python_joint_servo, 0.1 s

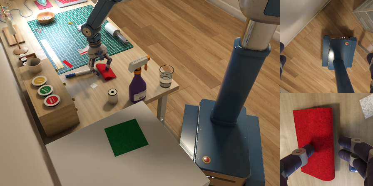R joints 77 79 55 26 -41 -53, 139 -717 25, 4 11 -99, 67 -74 -5, 38, tips 0 -28 145, 12 27 147, -12 27 147. L joints 158 0 93 0 -64 90, 546 225 486, 0 0 -100, 0 -100 0, 126, tips 0 75 145, 12 -74 147, -12 -74 147. Torso joints 838. Camera 1030 -306 859, -67 -16 -72, -23 97 0
right.servo_j([1.352, 1.377, 0.965, 0.459, -0.716, -0.917])
right.gripper.move(0.038)
right.move_thumb(0.000, -0.028, 0.145)
right.move_index(0.012, 0.027, 0.147)
right.move_middle(-0.012, 0.027, 0.147)
left.servo_j([2.759, 0.000, 1.625, 0.000, -1.118, 1.571])
left.gripper.move(0.126)
left.move_thumb(0.000, 0.075, 0.145)
left.move_index(0.012, -0.074, 0.147)
left.move_middle(-0.012, -0.074, 0.147)
torso.move(0.838)

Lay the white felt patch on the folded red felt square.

right.servo_j([1.301, 1.366, 0.909, 0.505, -0.825, -0.925])
right.move_middle(-0.012, 0.027, 0.146)
